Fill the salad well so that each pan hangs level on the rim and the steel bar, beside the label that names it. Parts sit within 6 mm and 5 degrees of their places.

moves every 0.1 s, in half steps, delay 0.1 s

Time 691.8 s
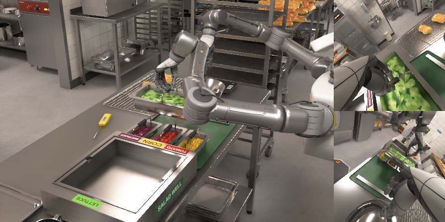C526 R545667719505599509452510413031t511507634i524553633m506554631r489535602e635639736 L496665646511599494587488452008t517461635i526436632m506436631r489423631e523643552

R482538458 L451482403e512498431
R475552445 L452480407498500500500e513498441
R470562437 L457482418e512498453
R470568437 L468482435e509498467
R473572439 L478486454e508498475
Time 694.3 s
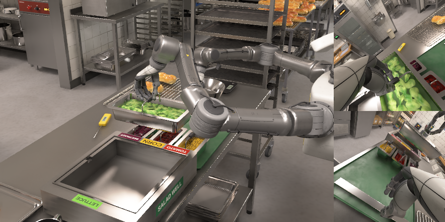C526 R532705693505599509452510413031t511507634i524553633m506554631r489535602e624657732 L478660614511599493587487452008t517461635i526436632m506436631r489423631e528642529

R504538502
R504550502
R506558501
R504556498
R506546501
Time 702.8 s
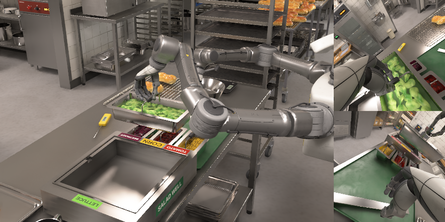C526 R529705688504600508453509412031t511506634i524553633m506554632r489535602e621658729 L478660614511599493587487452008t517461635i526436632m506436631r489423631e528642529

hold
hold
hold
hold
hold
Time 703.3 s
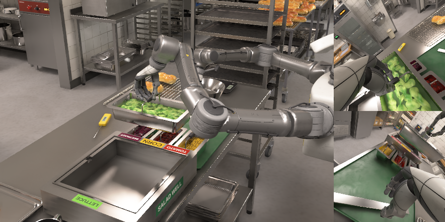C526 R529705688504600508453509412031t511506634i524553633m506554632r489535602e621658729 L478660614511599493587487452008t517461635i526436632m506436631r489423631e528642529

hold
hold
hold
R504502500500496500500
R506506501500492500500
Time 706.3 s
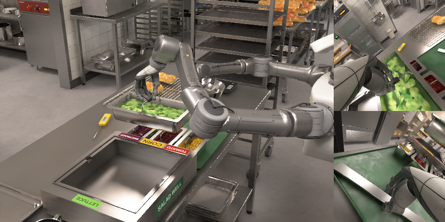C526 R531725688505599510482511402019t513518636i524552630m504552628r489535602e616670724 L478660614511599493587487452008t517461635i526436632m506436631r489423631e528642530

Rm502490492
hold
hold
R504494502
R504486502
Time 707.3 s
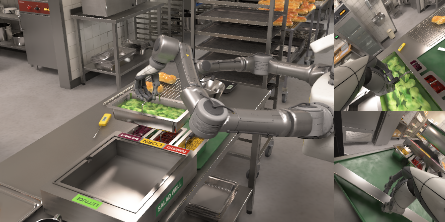C526 R531720688505599509483510402018t513516636i527550629m504552627r489535602e616668725 L478660614511599493587487452008t517461635i526436632m506436631r489423631e528642529

R504492500
hold
hold
hold
R504486500
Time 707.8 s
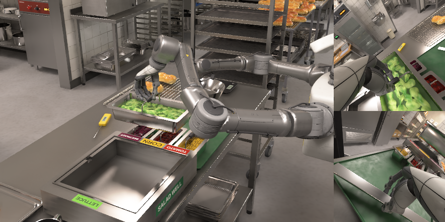C526 R531719688505599509483510402018t513516636i527550629m504552627r489535602e616667725 L478660614511599493587487452008t517461635i526436632m506436631r489423631e528642529

R504472500
R504456500
R504442498e491468493
R504426500e493458491
R504416500e493456489
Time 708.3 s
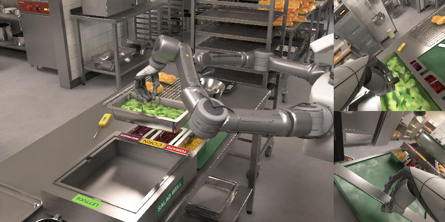C526 R531710688505599509482510402018t513516636i527550629m504552627r489535602e616663725 L478660614511599493587487452008t517461635i526436632m506436631r489423631e528642529

R506422501e493462489
R504434498e491468487
R504450500
R504468500
R504482500
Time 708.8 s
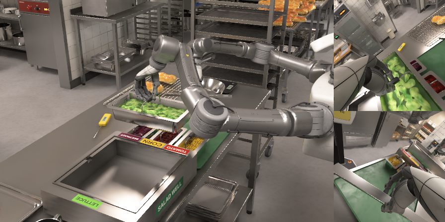C526 R531693688505600509482510402018t513516636i527550629m504552627r489535602e615653724 L478660614511599493587487452008t517461635i526436632m506436631r489423631e528642529

hold
hold
hold
B500502500
B499507500
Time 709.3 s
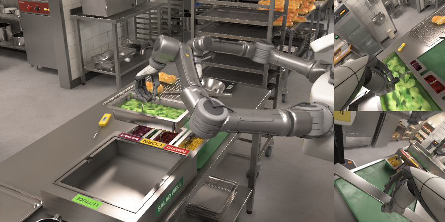C526 R531692688505599509482510402018t513516636i527550629m504552627r489535602e615652723 L478660614511599493587487452008t517461635i526436632m506436631r489423631e528642529

B499515500
B499524500
B498532500
B497539500
B497546500
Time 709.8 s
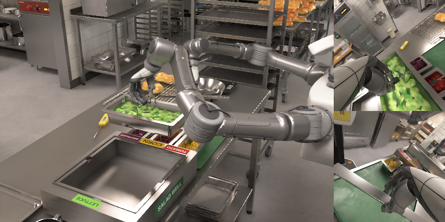C526 R526692678505600509482509402018t513516636i527550629m504552627r489535602e610652715 L473660604511599493587487452008t517461635i526436632m506436631r489423631e523642521

B496553500
R504496498 B496558500
B496562500
B496566501
B495568501
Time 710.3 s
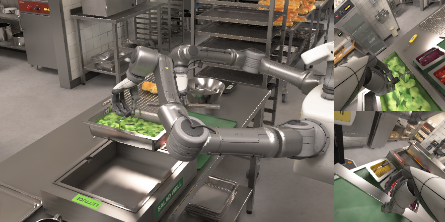C526 R511692652505600509482509402018t513516636i527550629m504552627r489535602e596652691 L458660578511599493587487452008t517461635i526436632m506436631r489423631e509642497

B495570500
B495570500
B495570500
B495568501
B495566500
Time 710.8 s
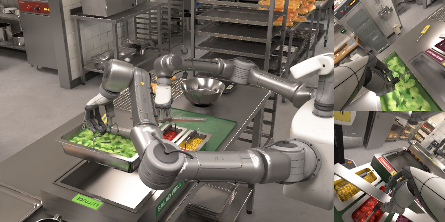C526 R493692620505599509483510402018t513516636i527550629m504552627r489535602e578652659 L440660546511599493587487452008t517461635i526436632m506436631r489423631e491642465

B496562500
B496558500
B496552501
B497546500
B498540500
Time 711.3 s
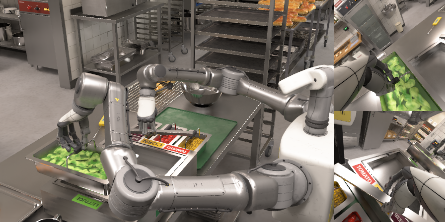C526 R477692593505599509483510402018t513516636i527550629m504552627r489535602e563652631 L424660519511599494587487452008t517461635i526436632m506436631r489423631e476642437

B498532500
B498524500
B499516500
B499508500
hold
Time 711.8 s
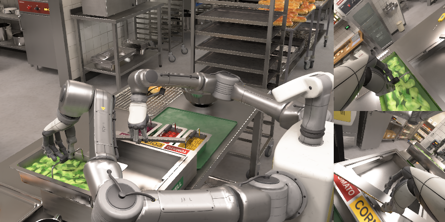C526 R470692581505599509483510402018t513516636i527550629m504552627r489535602e555652618 L418660507511599494587487452008t517461635i526436632m506436631r489423631e468642424

hold
hold
hold
hold
hold
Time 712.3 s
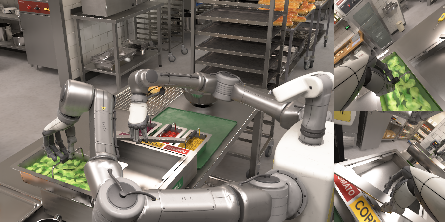C526 R471692581505599509483510402018t513516636i527550629m504552627r489535602e554652617 L418660507511599493587487452008t517461635i526436632m506436631r489423631e468642423

hold
hold
R499496488500504500500
R490496473502506500500
R480494454504512500500
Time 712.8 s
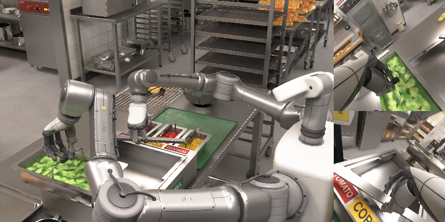C526 R470692580505599509481510402018t513516636i527550629m504552627r489535602e554652617 L418660507511599493587487452008t517461635i526436632m506436631r489423631e468642423

R473492439504516500500
R465492422504520500500 L504492498
R460492414504524502500e457482446
R456492406504526502500
R458492408506526503500
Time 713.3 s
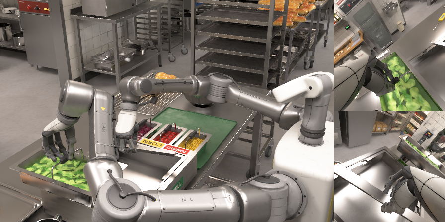C526 R460691561507599511465513407018t513516636i527550629m504552627r489535602e546649607 L418660507511599493587487452008t517461635i526436632m506436631r489423631e468642423

R465504422504522502500
R473518441502516502500
R487526469502510502500
R497526490
R504518498
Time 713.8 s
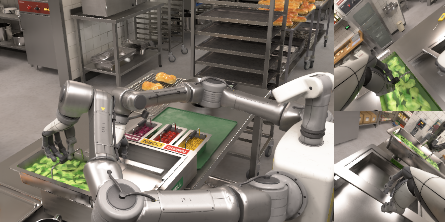C526 R452695546509599513451516414018t513516636i527550629m504552627r489535602e538649595 L418660507511599493587487452008t517461635i526436632m506436631r489423631e468642423

R506510501
R506504501
hold
R504498500
hold
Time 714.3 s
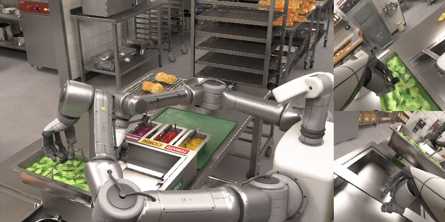C526 R452698546508599513451516414018t513516636i527550629m504552627r489535602e538651596 L418660507511599493587487452008t517461635i526436632m506436631r489423631e468642423

hold
hold
R506498503498500502500
R508500505496500502500
R508502505494500503500
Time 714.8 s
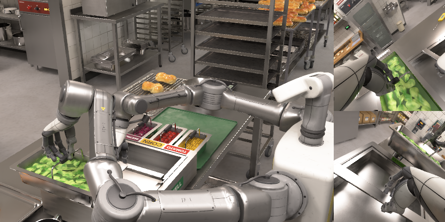C526 R452699546508599512451515414018t513516636i527550629m504552627r489535602e538651596 L418660507511599493587487452008t517461635i526436632m506436631r489423631e468642423

R508504505494500503500
R506506505e498508500
R506508503498500502500e496504498
R504510500
R506512501
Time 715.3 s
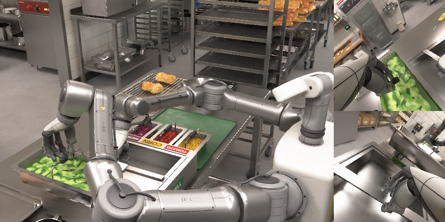C526 R452701547506599508451510413018t513516636i527550629m504552627r489535602e540653599 L418660507511599493587487452008t517461635i526436632m506436631r489423631e468642423

R506512501
R506510501
R504506500
hold
hold
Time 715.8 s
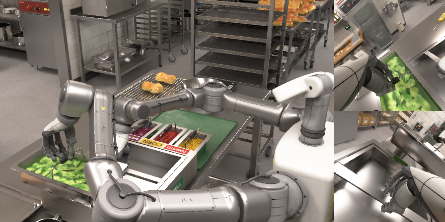C526 R452704547506599509451510413018t513516636i527550629m504552627r489535602e540655600 L418660507511599493587487452008t517461635i526436632m506436631r489423631e468642423

hold
Rt500497500i505510505m498510506
Rt497482498i504512505m499511506
Rt497480497i504512504m500512506
R506498501498500500500t498484498i502510504m501510505
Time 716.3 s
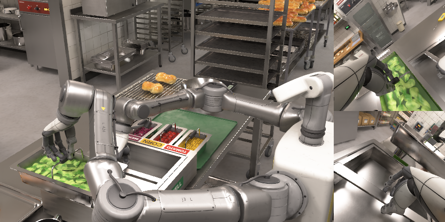C526 R452704547506599509451510413036t511508635i531559633m503560632r489535602e540655600 L418660507511599493587487452008t517461635i526436632m506436631r489423631e468642423

Rt500499499i498503502m502503503
Rt501508500i497499501m502499501
Rt502510500i496497499
Ri497498499
Rt501504500i497500500m501499500
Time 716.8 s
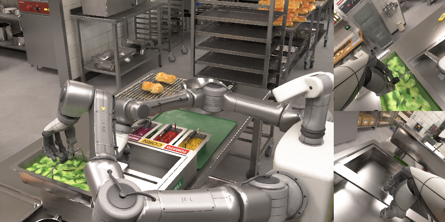C526 R452704547506599508451510413040t511507634i528563635m506563635r489535602e540655600 L418660507511599493587487452008t517461635i526436632m506436631r489423631e468642423

hold
hold
Ri499500500
R504494498t503516501i499513500m500513500r499518518
R504482498r499534526
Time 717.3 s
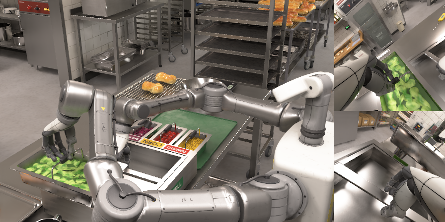C526 R452704547506599508451510413037t512510634i525563636m507563635r489535603e540655600 L418660507511599493587487452008t517461635i526436632m506436631r489423631e468642423

R504464500
R506438505500502500500t502510499r500518509
R507422513500508500500t502510499r500513505
R510438539502520500500t501503499
R514470566502530500500t500499500e529476537
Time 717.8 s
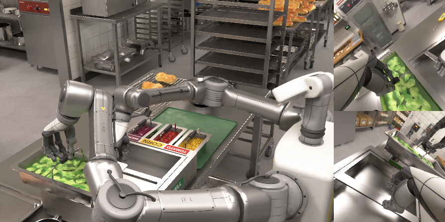C526 R453692549507599508447510416033t515527634i525576636m507576635r488573630e541650600 L418660507511599494587487452008t517461635i526436632m506436631r489423631e468642423

R515488580500536500500
R515494580500538500500
R515498578500538500500
R515496576500536500500
R515496578500536500500
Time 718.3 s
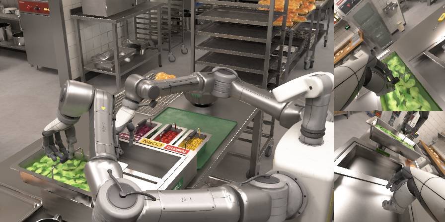C526 R455690569509599505423510437034t514525634i525576636m507576635r488576631e551645612 L418660507511599493587487452008t517461635i526436632m506436631r489423631e468642423

R515496578502538500500e535490531
R515496578502538500500e532488527
R515496580502536500500e532492525
R515496578500536500500e530498523
R515496578500538500500e528498521
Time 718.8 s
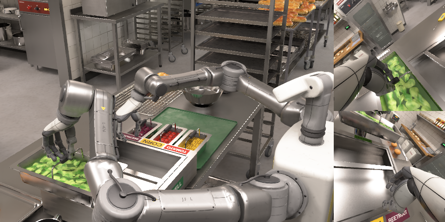C526 R458689589511599503406511467034t514525634i525576636m507576635r488576631e561643621 L418660507511599493587487452008t517461635i526436632m506436631r489423631e468642423

R515496578502538500500e521496516
R517498578502536500500e519494514 L506492503
R517496576502536500500e521500514 L515496509
R515496576502536500500e517502512 L526498520
R515496578500538500500e513502509 L543504536
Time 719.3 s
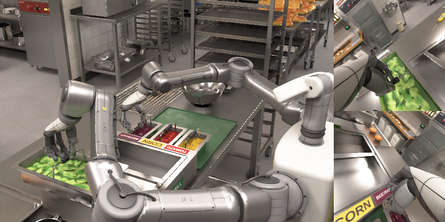C526 R462689609511599499401511500034t514525634i525576636m507576635r488576631e569641627 L419661508511599493587487452008t517461635i526436632m506436631r489423631e468642423

R515498578500538500500e510496505 L558510551
R517498580502538500500e508500505 L571516563
R515496578502536500500e506500503 L578520569
R515498576502536500500 L574522565
R515502574502536500500 L565524558
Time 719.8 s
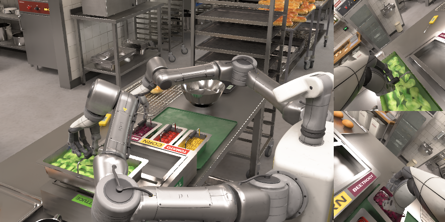C526 R465689630511599495406512533034t514525634i525576636m507576635r488576631e573640629 L435666523511599493587487452008t517461635i526436632m506436631r489423631e466644429

R512514561502530500500 L545522540
R510524545502522500500 L528520523500502500500
R508522523502512500500 L515514509
R505516509502506500500 L508506503
R504508500 L504500500
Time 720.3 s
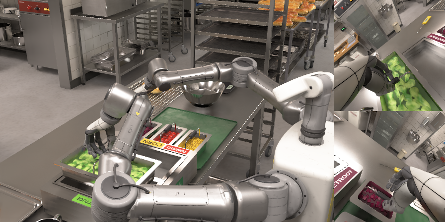C526 R467694642510599494415511552034t514525634i525576636m507576635r488576631e574642630 L443673531511599493586487451008t517461635i526436632m506436631r489423631e464647436

R504504498
hold
hold
L504492498
hold
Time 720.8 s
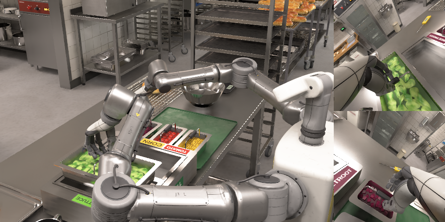C526 R467695642510599494416511553034t514525634i525576636m507576635r488576631e574643631 L443674531511599493586487451008t517461635i526436632m506436631r489423631e464647436

hold
hold
R502498498 L502494498
hold
R502498496
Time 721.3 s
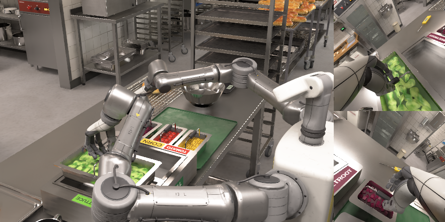C526 R466695642510599494416511553034t514525634i525576636m507576635r488576631e574643631 L443674531511599493586487451008t517461635i526436632m506436631r489423631e464647436

L502492498
hold
hold
L504502500
L504512500
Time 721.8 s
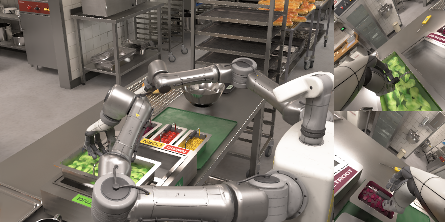C526 R466695642510599494416511553034t514525634i525576636m507576635r488576631e574643630 L443674531511599493586487451008t517461635i526436632m506436631r489423631e464647435

L504528500
L502538500
L502544500
L504542500502500500500
L504534500
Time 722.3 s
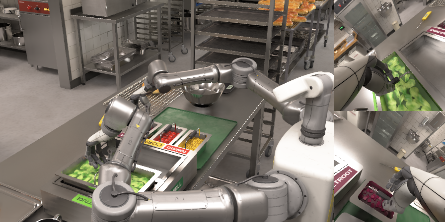C526 R466695642510599494416511553034t514525634i525576636m507576635r488576631e574643630 L443685531511599493586487451008t517461635i526436632m506436631r489423631e463652434

L504524498
L504516498
L502510498
L502504498
L502500498
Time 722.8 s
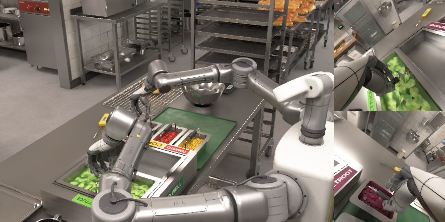C526 R466695642510599494416511553034t514525634i525576636m507576635r488576631e574643630 L443692531511599494586487451008t517461635i526436632m506436631r489423631e463657433

L502496498
hold
hold
R504502500 L504498500t504481493i498508496m500508496
R504504500 Lt501494498i499503499m500503499
R504506500 Lt500501500i500499500m500499500
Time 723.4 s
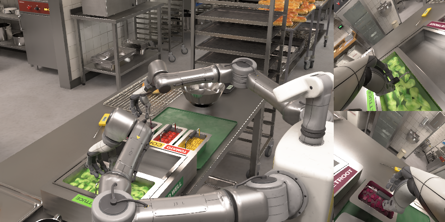C526 R466695642510599494416511553034t514525634i525576636m507576635r488576631e574643631 L443693531511599494586488451008t517461635i526436632m506436631r489423631e463658433

R504508500 L502494500r500499500
R504508500 L502482498i501499500m500499500r500498500e500488504
R504508500 L504464498t500500499m500499500
R504506500 L504436498t500502499i500497500m500497500r500496500
R502508500 L502414496t499508500i500491502m500492502r500494500
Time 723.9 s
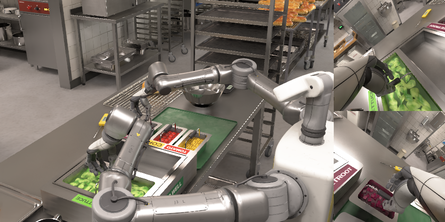C526 R467697642510599494416511553034t514525634i525576636m507576635r488576631e574645631 L443689531511599494586488451012t516462635i526435632m506435631r489422631e463655433

R502506500 L505400486500498500500t498514500i499485503m500487503r500491500
R504506498 L513398471500496500500t498515500i499483503m500484503r500489500
R504506498 L519408446500492500500t498513499i499484501m500485502r500489500
R504506498 L527424422498490500500t498512499i499486500m500486501r500489500
R502506498 L531442406498488500500t498511500i500487500m500487501r500489500
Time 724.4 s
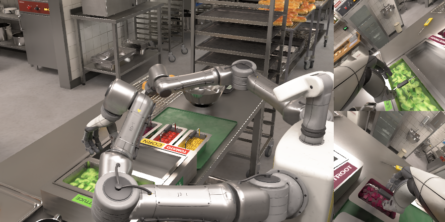C526 R467700643510599494416511553034t514525634i525576636m507576635r488576631e574646631 L445666525511599495588488454047t514479634i525415636m506417635r489409631e465643431

R502508498 L533454401500486500500t498511500i500488500m500488500r500489500e535468423
R502508498 L533460399500486500500t499509500i500491500m500491500r500491500e542470417
R502506500 L534460397498486498500i500496500m500496500r500496500e545474420
R502504500 L534460397498486498500e551474422
L533462399498486498500i500502500m500501500r500502500
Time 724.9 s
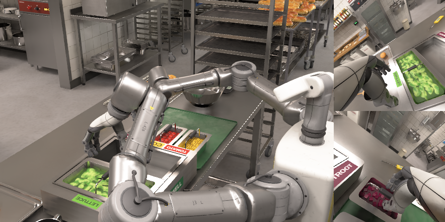C526 R467702642510599494416511553034t514525634i525576636m507576635r488576631e574647631 L453653499511599496593489465078t511493634i525398636m507400635r489394632e476635409

L534460397498486500500i500503500m500502500r500503500
L536460397498486500500i500503500m500503500r500503500
L535460399498486498500i500503500r500503500
L533462399498486498500r500503500
L533462399498486498500i500502500r500503500
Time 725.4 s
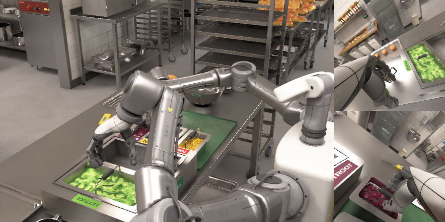C526 R467703642510599494416511553034t514525634i525576636m507576635r488576631e574648631 L461643472511599498597488477076t511494634i525402636m507403636r489397632e494629388

L533460399498486500500r500503500
L533460399498486500500r500503500
R504498500 L535460399498486500500r500503500
L535460399500486500500
L533460401500486500500
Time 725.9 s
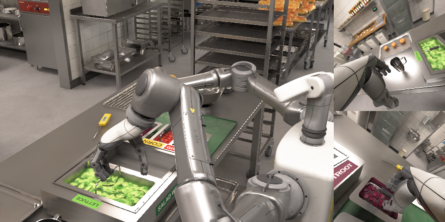C526 R467703642510599494416511553034t514525634i525576636m507576635r488576631e574648631 L469633446512599499599488489075t511494634i525404636m506403636r489402631e517627372

L533464405498488498500e571498474
L530466414498488498500e578486483
L524474436498490500500e573478491
L518482459e554478499
L510488481498498502500e528486501
